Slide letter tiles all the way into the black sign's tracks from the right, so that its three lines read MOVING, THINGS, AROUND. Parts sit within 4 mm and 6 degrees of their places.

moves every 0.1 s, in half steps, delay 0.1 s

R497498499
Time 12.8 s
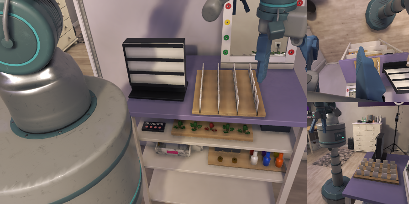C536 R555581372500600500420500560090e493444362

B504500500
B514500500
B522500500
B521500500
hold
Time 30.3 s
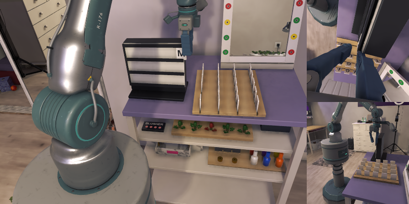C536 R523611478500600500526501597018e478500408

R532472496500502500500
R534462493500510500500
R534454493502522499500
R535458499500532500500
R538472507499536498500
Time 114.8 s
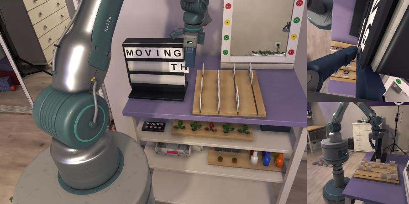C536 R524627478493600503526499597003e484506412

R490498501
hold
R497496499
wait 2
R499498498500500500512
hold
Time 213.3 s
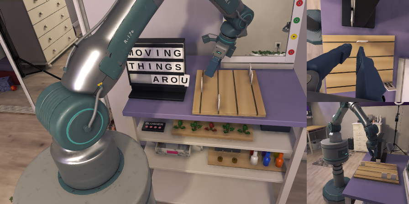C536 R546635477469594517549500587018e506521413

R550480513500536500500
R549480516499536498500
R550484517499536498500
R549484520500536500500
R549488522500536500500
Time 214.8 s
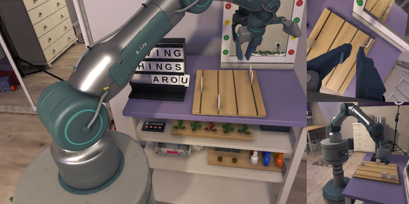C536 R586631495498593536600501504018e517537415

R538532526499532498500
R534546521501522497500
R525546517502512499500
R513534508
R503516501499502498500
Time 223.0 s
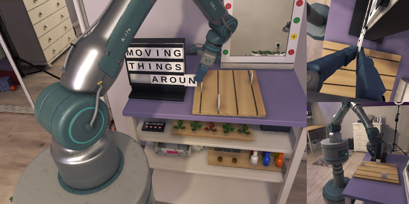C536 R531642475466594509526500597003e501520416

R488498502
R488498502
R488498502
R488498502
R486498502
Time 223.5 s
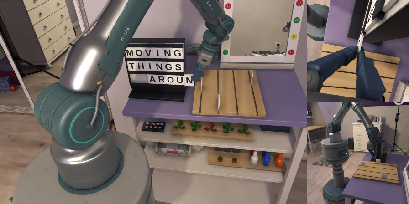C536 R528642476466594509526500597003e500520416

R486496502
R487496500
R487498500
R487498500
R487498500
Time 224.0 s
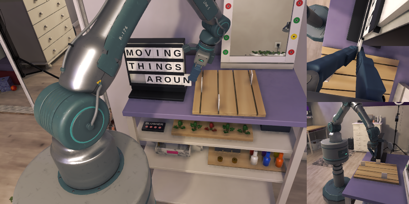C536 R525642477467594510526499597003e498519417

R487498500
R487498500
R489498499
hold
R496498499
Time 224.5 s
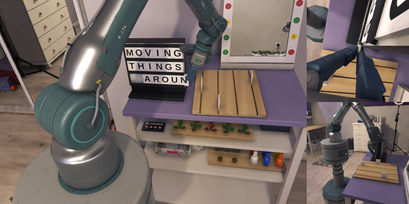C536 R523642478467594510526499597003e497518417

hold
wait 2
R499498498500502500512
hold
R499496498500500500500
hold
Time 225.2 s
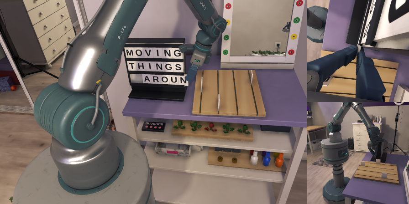C536 R522642478467594510527499596008e497518417

hold
R497498499
R501498497
R506498498
R516502497
R523506495500498500500
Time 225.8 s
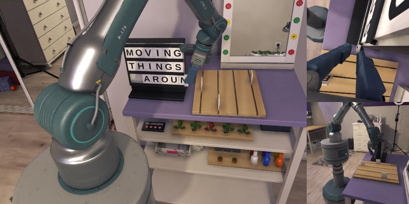C536 R523642478467594510527499596018e497518417

R525508488500496500500
R522510482
R510508480500498500500
R497506484
R493500492
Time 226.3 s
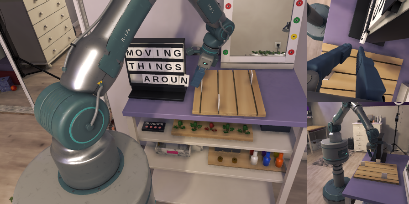C536 R528645475466594509524500597018e501521417

R494498496
hold
hold
hold
R496498501
R494496502500498500500
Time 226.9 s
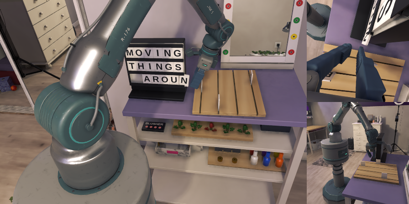C536 R528645474466594509524500597018e501520416

R490494503
R490492501
R488492502
R488494502
R497498499
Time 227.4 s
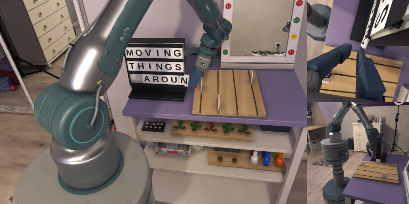C536 R526645474466594508524500597018e500519417

R499498498
hold
hold
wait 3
R497494499
hold
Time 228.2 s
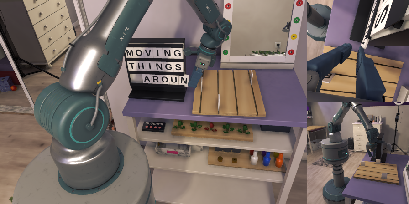C536 R526645474466594508523500597018e500519417

R496494499499500498500
R494494500
R492494501
R490496501
R488498502
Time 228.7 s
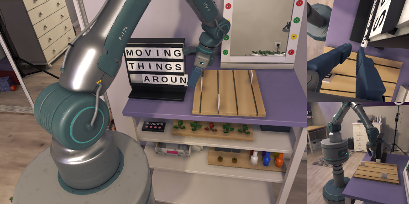C536 R525644474467594508523500597018e499518417

R488498502
R487498500
R487498500
R490498501
hold
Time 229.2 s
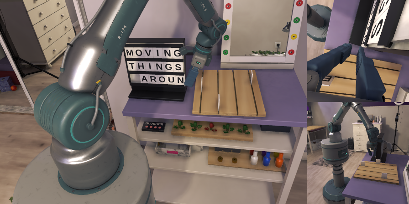C536 R522644475467594508524500597018e497518417

hold
hold
R508494493
R520490489
R533478485
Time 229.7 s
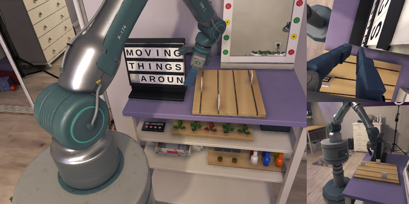C536 R522644475467594508523500597018e497518417

R536472482500502500500
R530472488500512500500
R520480496500524500500
R511486501500532500500
R507490502500536500500
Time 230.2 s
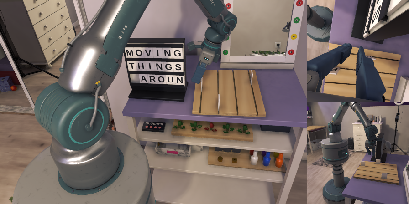C536 R530638472467594511532500595018e499516413

R505492503500540500500
R508492504500540500500
R508492506500538500500
R506494506500538500500
R506496506500538500500
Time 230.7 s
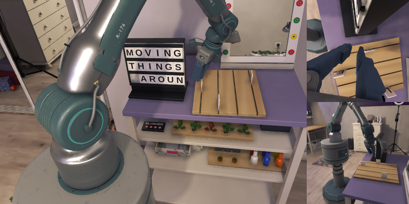C536 R532637473472594521560500580018e498513409

R506496506500540500500
R506496506500540500500
R506498506500538500500
R506500506500538500500
R506500506500538500500
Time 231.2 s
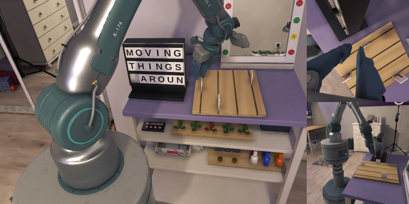C536 R534636475481594530585501553018e496510407

R506500506499538498500
R506500506499538498500
R504502505502538499500
R504504505502538499500
R505504503500538500500
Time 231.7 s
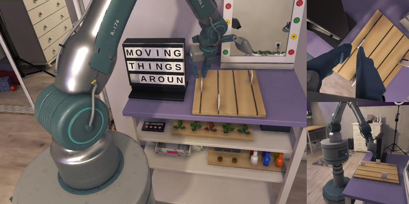C536 R537637477493594535598500520018e494508407

R505506503500538500500
R505510503500536500500
R503514503500528500500
R501520502499516498500
R500522500
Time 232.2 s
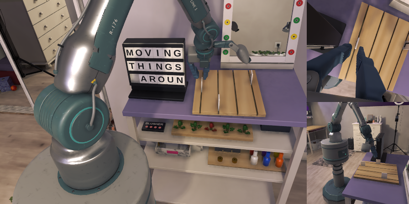C536 R538639479505593536599501486018e492508409

R499514498500500500500
R499504498
hold
hold
R498506501
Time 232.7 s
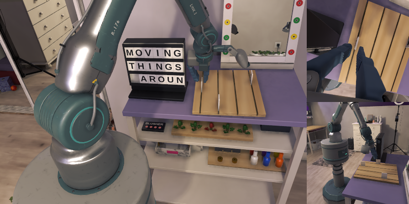C536 R539643479506593535598500481018e493509410

R497518503
R497530503
R496534499499498498500
R495532497
R493524498
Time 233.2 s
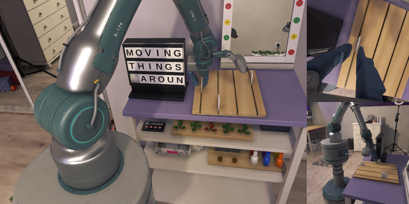C536 R538650480507593535598500482018e495513413

R496516499
R496508499
hold
R497500499
hold
R497498499500500500482
hold
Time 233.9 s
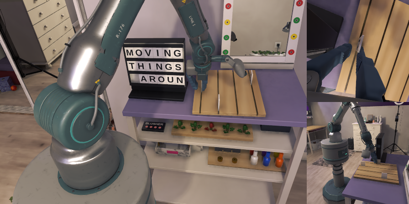C536 R537654480507593535598500482018e496515415

hold
hold
hold
hold
R499490498
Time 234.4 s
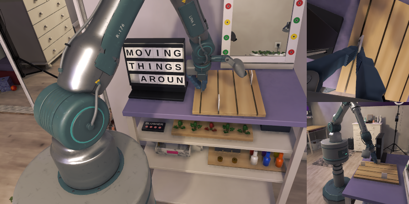C536 R537654480507593535598500482003e496515415

R497478499
R497458499500498500500
R497438499500494500500
R499432498500484500500
R501440497500474500500
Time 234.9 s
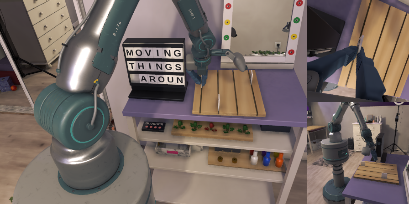C536 R537648480506593535599500483003e493511412

R504452499501466502500
R508458498501464502500
R511460496500462500500
R515462493500462500500
R516464491500464500500
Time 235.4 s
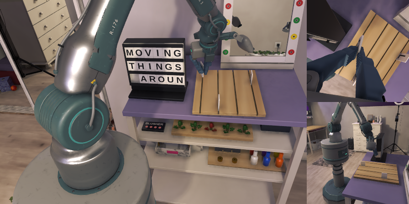C536 R538634479496593535599500510003e493507407

R518466490500464500500
R520470485502464499500
R523478480502464499500
R523490474500464500500
R520504472500464500500
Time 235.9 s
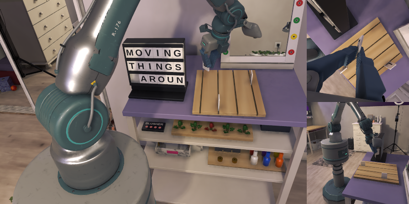C536 R544626476484593532589500546003e497508404

R514520472500464500500
R505528475500464500500
R492532482500464500500
R482530491500464500500
R473528500500464500500
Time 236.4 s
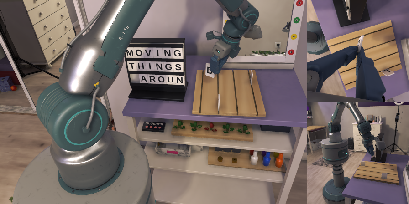C536 R547631469474593524568500573003e504514405

R469526508500464500500
R466522511500464500500
R464518512499464498500
R459518515500468500500
R452518520500472500500
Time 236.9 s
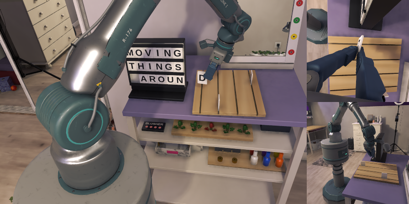C536 R540638471468594514540500592003e504519411

R456516519500482500500
R464510514500492500500
R479504507
hold
R498498501
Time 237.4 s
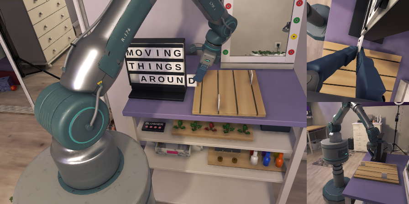C536 R530642475466594508526501597003e501521416

hold
hold
R497496499502500499500
R496496501504500499500
R492496502
R490498503
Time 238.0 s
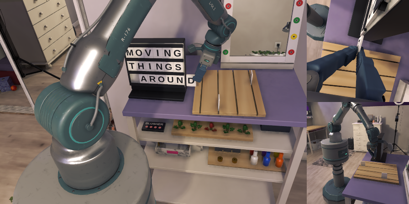C536 R530642476466594510526499597003e501520416

R488498502
R488498502
R488498502
R488498502
R488496502
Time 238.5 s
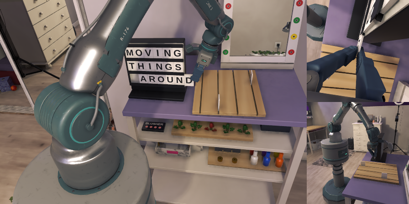C536 R528642477466594510526499597003e500520417

R488496502
R490496501
R490498501
R489498499
R487498500
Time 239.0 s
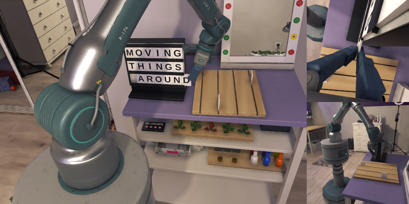C536 R525642477466594510526499597003e498519417

R488498502
R488498502
R490498501
hold
hold
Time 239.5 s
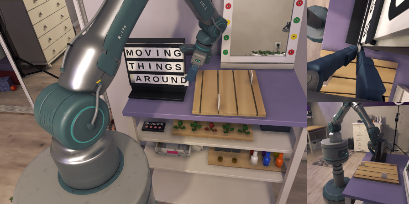C536 R522642478466594510526499597003e497518417

hold
R499498498500500500512
hold
hold
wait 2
R497496499
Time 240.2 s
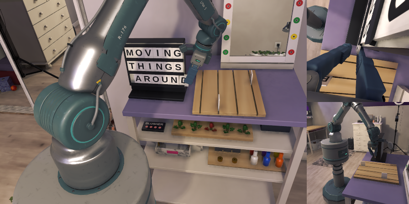C536 R522642478466594510526499597018e497518417

R502496499
R508498499
R516502497
R523506495499498498500
R524508488
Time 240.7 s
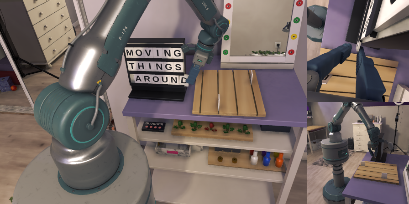C536 R525643478466594510526499597018e498519417

R521510481500498500500
R512510479500498500500
R499506484
R492500490
hold
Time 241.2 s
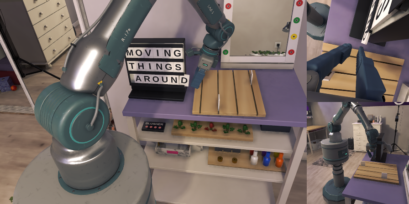C536 R528646474466594509524499597018e501521417

hold
R497498499
hold
R496498499
R492498501498500501500
R488496502
R486494502
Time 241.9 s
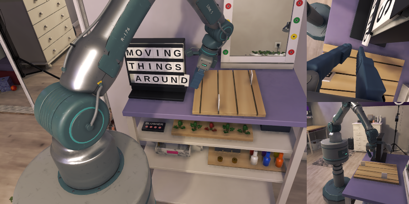C536 R527646474466594509524500597018e500520417

R488490502
R490490501
R490492501
R488494502
R488496502
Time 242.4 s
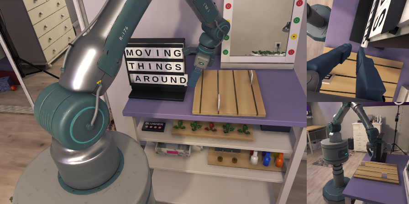C536 R525644475466594508524500597018e499519417

R489498499
R489498499
R490498501
R490498501
R490498501
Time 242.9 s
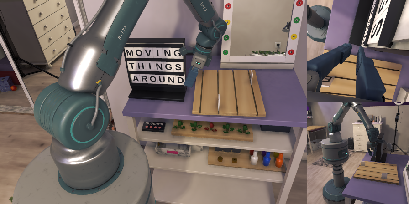C536 R522644475466594508524500597018e497518417

R490498501
R492498501
R494498500
R494498500
R494498500
